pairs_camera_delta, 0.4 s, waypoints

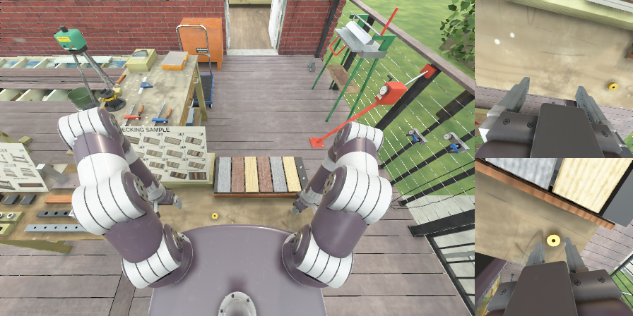R 302 248 842, 0 57 82, 83 -46 31, 42. L -315 218 782, 0 57 82, 100 -1 0, 94. Base. Head 0 55. Camera 880, 0 -57 -82

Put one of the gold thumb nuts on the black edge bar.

R: position x=-1 y=+20 z=+27 rotation rx=-0.1 ry=+0.6 rz=+0.8 | L: position x=+0 y=+0 z=+0 grip=+1 | base forward=+0 left=+0 turn_left=+0.0 | head pan=-0.1 tilt=+0.0
